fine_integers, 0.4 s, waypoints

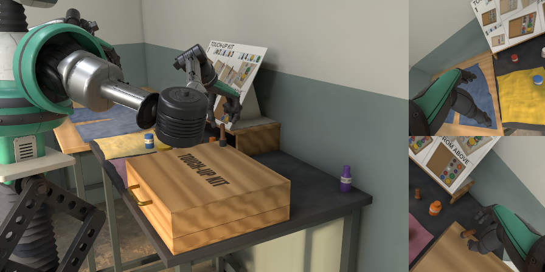R 456 -302 183, 0 0 -100, 97 -23 0, 52, tips 15 17 124, 24 86 125, 6 82 125, -10 40 66, -22 39 59. L 479 287 283, 0 0 -100, -100 1 0, 96, tips 15 12 123, 21 -106 124, 4 -106 125, -13 -107 122, -28 -104 102. Base. Camera -412 -1020 509, 70 64 -31, 66 -75 -3
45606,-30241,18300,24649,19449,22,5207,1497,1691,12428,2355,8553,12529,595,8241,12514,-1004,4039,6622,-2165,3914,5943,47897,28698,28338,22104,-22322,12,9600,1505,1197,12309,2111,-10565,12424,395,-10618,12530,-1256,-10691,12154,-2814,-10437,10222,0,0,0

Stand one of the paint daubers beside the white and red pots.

45592,-30218,16246,24639,19447,22,3301,1491,2391,12428,2356,7276,12536,594,6966,12519,-1013,4023,6560,-2142,3911,5948,47895,28707,28334,22104,-22322,12,9600,1504,1197,12309,2112,-10565,12424,395,-10618,12530,-1257,-10691,12154,-2815,-10437,10222,-3,-13,-2
